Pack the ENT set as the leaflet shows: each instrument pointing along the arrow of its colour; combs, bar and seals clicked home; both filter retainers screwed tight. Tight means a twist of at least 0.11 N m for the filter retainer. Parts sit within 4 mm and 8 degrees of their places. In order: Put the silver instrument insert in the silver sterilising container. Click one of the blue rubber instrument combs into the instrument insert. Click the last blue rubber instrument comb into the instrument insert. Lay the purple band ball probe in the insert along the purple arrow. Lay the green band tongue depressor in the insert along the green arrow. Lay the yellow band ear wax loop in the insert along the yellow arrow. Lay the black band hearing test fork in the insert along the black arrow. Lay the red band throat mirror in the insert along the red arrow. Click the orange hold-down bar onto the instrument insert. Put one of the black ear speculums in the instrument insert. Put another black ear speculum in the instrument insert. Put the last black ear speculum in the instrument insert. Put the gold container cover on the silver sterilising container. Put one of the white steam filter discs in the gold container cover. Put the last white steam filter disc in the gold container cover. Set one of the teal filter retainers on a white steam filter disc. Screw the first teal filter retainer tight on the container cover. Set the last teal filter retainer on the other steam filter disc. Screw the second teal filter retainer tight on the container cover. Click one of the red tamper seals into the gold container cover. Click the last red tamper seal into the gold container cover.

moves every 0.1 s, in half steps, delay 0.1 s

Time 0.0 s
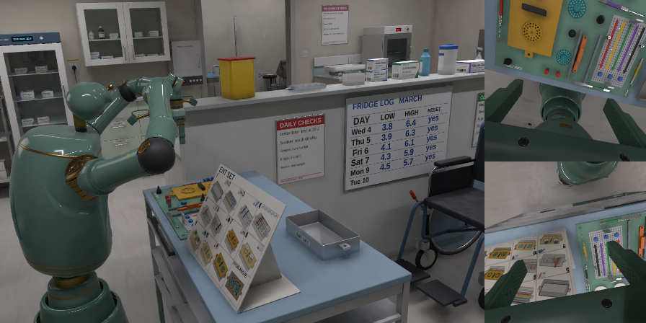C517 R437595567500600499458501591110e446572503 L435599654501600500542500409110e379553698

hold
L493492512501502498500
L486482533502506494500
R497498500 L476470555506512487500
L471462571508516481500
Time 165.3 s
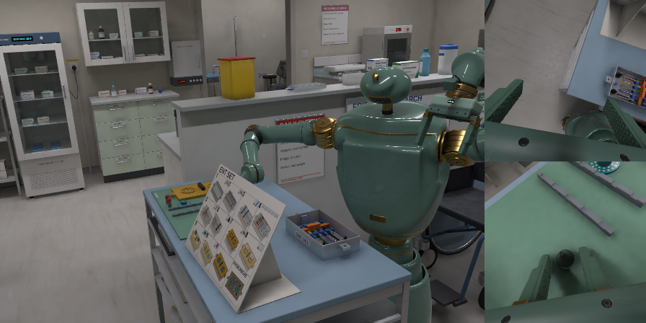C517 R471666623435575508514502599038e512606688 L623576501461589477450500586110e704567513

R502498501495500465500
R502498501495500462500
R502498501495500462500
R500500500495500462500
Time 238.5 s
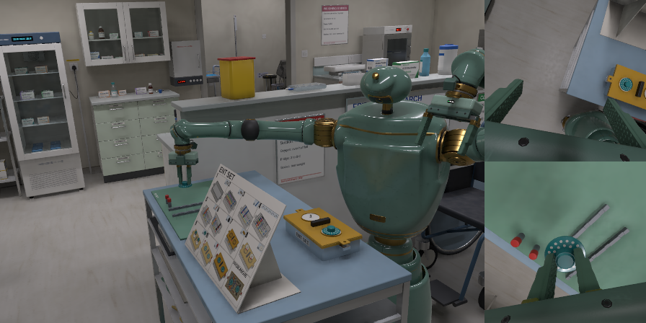C517 R440643650498600492599501487025e508597680 L623576501461589477450500586110e704567513

R580464464498436496500
R580470464498434496500
R579474466500432497500
R576480466500432497500
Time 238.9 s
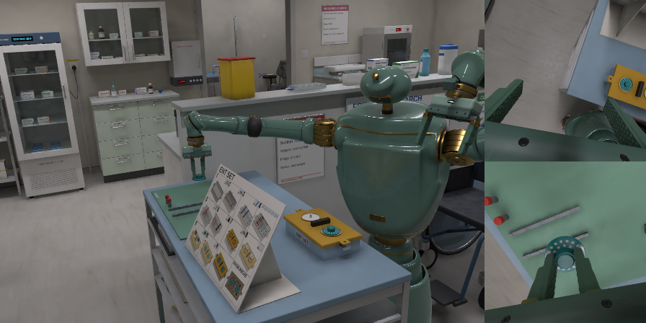C517 R456634643501600492595501531025e512596689 L623576501461589477450500586110e704567513

R575482465500430497500
R575484465500428497500
R575486465500428497500
R572488465500428497500
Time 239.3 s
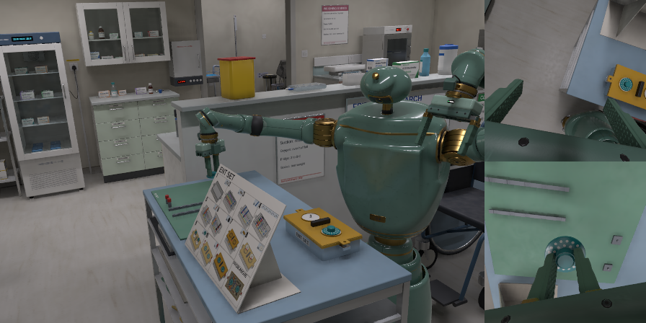C517 R471630636504600494569501572025e514596692 L623576501461589477450500586110e704567513

R569490466500428497500
R570492464501426498500
R569494463501426498500
R569496463500426497500
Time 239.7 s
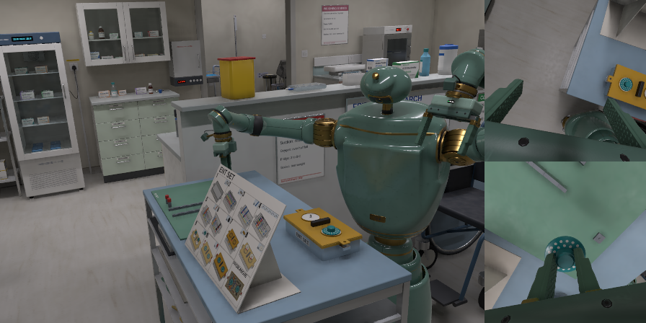C517 R486628629506600498524500597025e514596692 L623576501461589477450500586110e704567513

R567498464500426497500
R569500463500426497500e489492478
R567502462498428499500
R565504460498428499500
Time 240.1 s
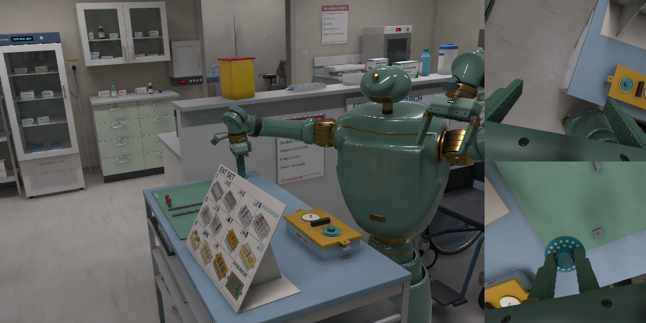C517 R500628621506600502471500596025e512596687 L623576501461589477450500586110e704567513

R564508462500428500500
R564510459501428498500
R564510459500430497500
R564512459498430499500e485502449
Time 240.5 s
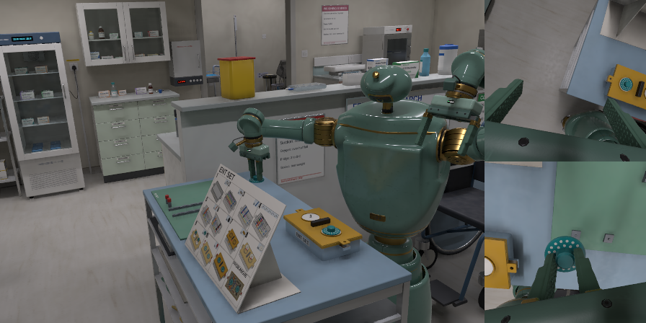C517 R513630613504600505427499568025e508596679 L623576501461589477450500586110e705567513

R565514458498430499500
R566516456498430499500
R566518456498432499500
R568524454498434499500
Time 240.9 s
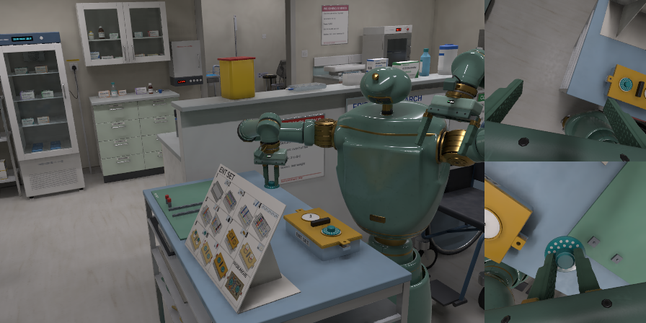C517 R526633604501600506403500523025e505597667 L623576501461589477450500586110e704567513

R567526452500436500500e496510419
R569530450500438500500
R570532448498440499500
R571534450498444499500
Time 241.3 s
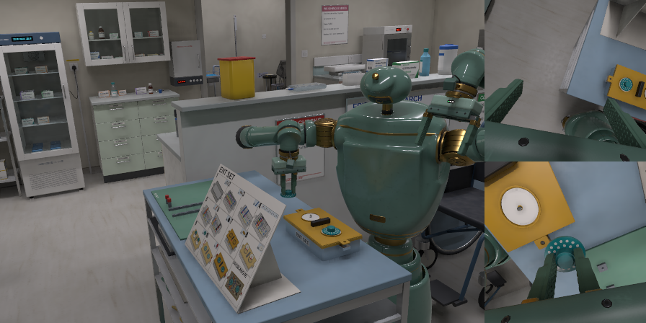C517 R540638594498600507403499476025e504600650 L623576501461589477450500586110e704567513

R567536452498450499500
R554534462498462499500
R538528472498474499500
R520516485
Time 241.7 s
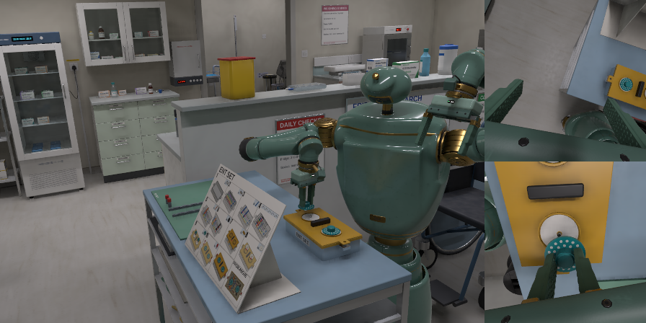C517 R554646584496600505418500443025e507607632 L623576501461589477450500586110e704567513

R507504495500496500500
hold
hold
R500510500
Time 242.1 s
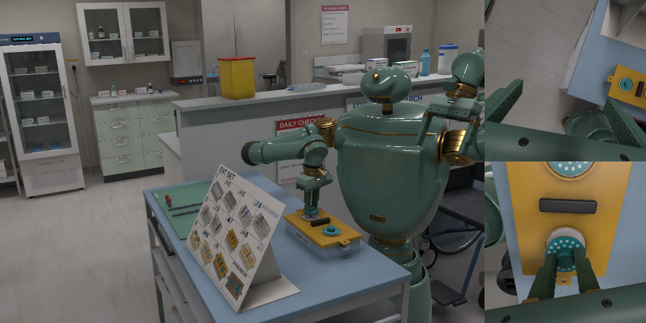C517 R556648582496600505421500438025e509609629 L623576501461589477450500586110e704567513

R500520497500502500500
R501522498
R500518500
R502512501
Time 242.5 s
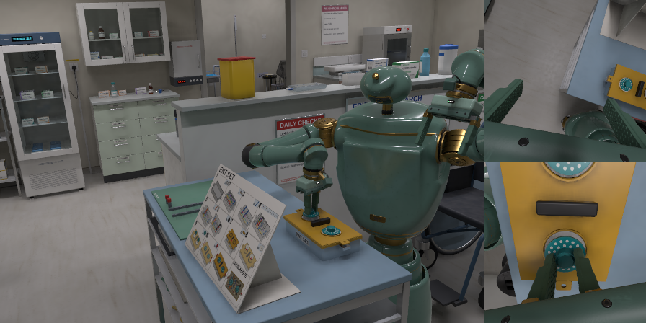C517 R556651582497600505421500439025e509612629 L623576501461589477450500586110e704567513

R500508500
R500504500
hold
hold
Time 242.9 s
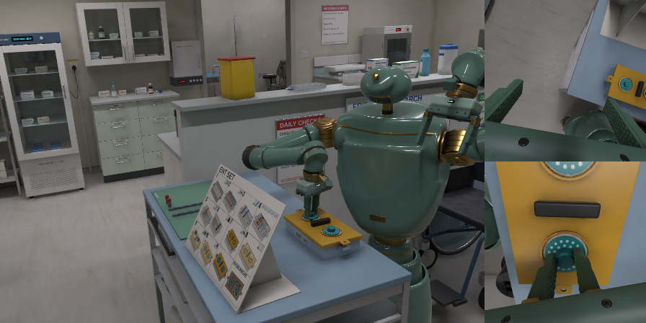C517 R556653582496600505421500439024e509614630 L624576501461589477450500586110e704567513

R500502500500528500500
R500502500499562502500
R499502502499592502500e494482508
R497502500500610500500
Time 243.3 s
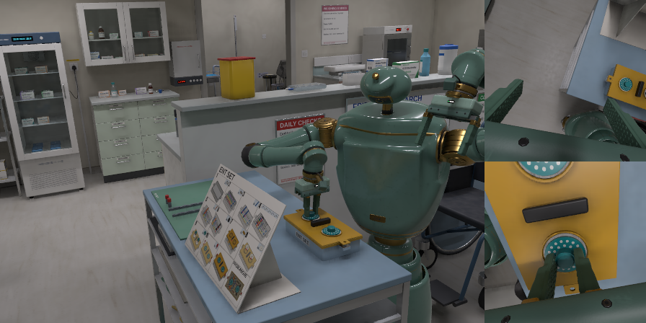C517 R556653581498600505407500464024e509611630 L623576501461589477450500586110e704567513

R497502500500618500500
R497502500499620502500
R497502503499622502500
R497502503500622500500
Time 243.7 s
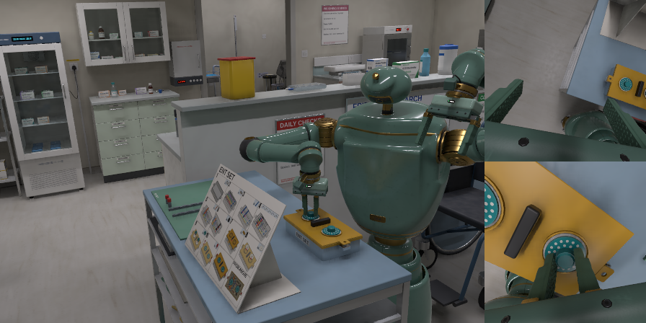C517 R556653581504600505411501546024e507606632 L624576501461589477450500586110e704567513

R497502503500622500500
R497502503500622500500
R497502503500620500500e495482519
R499502504500620500500
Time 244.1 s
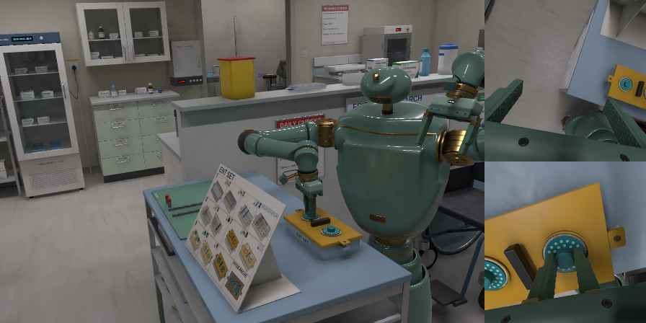C517 R556653582507600500479501598025e506600636 L624576501461589477450500586110e704567513

R499502504500620500500
R499502504500622500500
R500502503500622500500
R500502503500622500500
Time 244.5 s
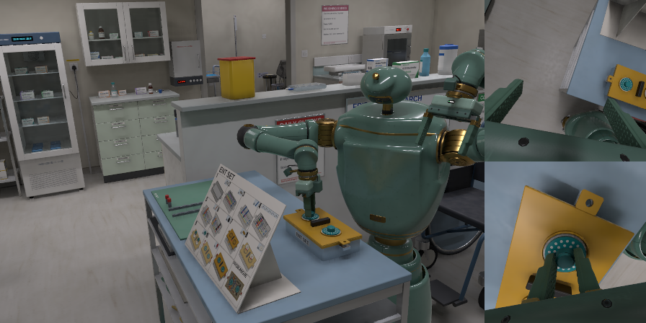C517 R556653582506600495561501579025e505595639 L624576501461589477450500586110e704567513

R502502504500620500500
R502502504500620500500
R503502503500620500500
R503502503501622498500
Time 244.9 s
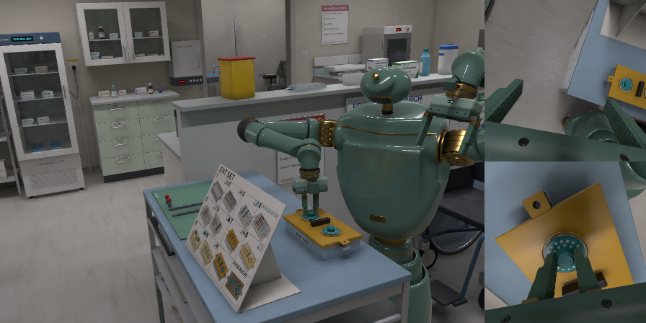C517 R556653582501600492600500505024e506588638 L623576501461589477450500586110e704567513

R503502503500622497500
R502502501500620500500
R502502501500620500500
R503502500498618499500e514470480
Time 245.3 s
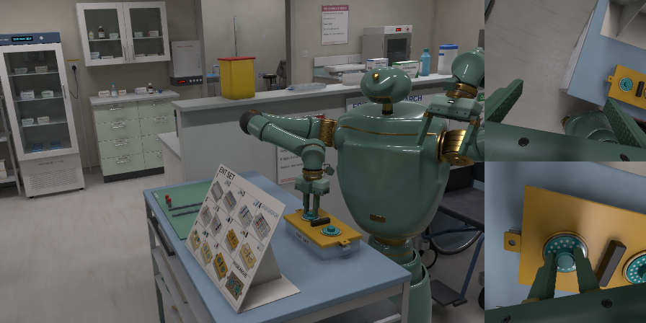C517 R557653582495600494568499427024e509580634 L623576501461589477450500586110e704567513

R503502500498602499500
R502500501498580499500
R500500500498546499500
hold
